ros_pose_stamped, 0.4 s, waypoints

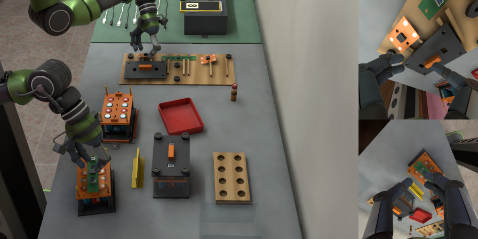R 338 -220 172, 0 0 -100, -94 34 0, 23, tips 0 -20 145, 12 19 147, -12 20 147. L 308 396 55, -15 -24 -96, 75 -66 5, 52, tips 0 35 132, 12 -34 133, -12 -34 133. Base. Camera 685 -898 1004, -14 71 -69, 98 19 0
right_pose: {position: {x: 0.3383, y: -0.2203, z: 0.1722}, orientation: {x: -0.574, y: 0.819, z: 0.002, w: 0.000}}
right_gripper: {position: 0.0225}
right_thumb: {thumb_x: 0.0000, thumb_y: -0.0203, thumb_z: 0.1452}
right_index: {index_x: 0.0115, index_y: 0.0191, index_z: 0.1467}
right_middle: {middle_x: -0.0115, middle_y: 0.0195, middle_z: 0.1469}
left_pose: {position: {x: 0.3081, y: 0.3960, z: 0.0548}, orientation: {x: 0.903, y: 0.405, z: -0.119, w: 0.079}}
left_gripper: {position: 0.0519}
left_thumb: {thumb_x: 0.0000, thumb_y: 0.0353, thumb_z: 0.1318}
left_index: {index_x: 0.0115, index_y: -0.0340, index_z: 0.1329}
left_middle: {middle_x: -0.0115, middle_y: -0.0335, middle_z: 0.1332}
base: {forward: 0.0000, left: 0.0000, turn_left: 0.000}

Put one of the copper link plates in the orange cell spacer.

right_pose: {position: {x: 0.3381, y: -0.2204, z: 0.1723}, orientation: {x: -0.574, y: 0.819, z: 0.002, w: 0.000}}
right_gripper: {position: 0.0231}
right_thumb: {thumb_x: 0.0000, thumb_y: -0.0204, thumb_z: 0.1451}
right_index: {index_x: 0.0115, index_y: 0.0198, index_z: 0.1467}
right_middle: {middle_x: -0.0115, middle_y: 0.0203, middle_z: 0.1469}
left_pose: {position: {x: 0.3025, y: 0.4325, z: 0.0462}, orientation: {x: 0.718, y: 0.674, z: -0.108, w: 0.135}}
left_thumb: {thumb_x: 0.0000, thumb_y: 0.0354, thumb_z: 0.1326}
left_index: {index_x: 0.0115, index_y: -0.0340, index_z: 0.1333}
left_middle: {middle_x: -0.0115, middle_y: -0.0338, middle_z: 0.1335}
base: {forward: 0.0000, left: 0.0001, turn_left: 0.000}
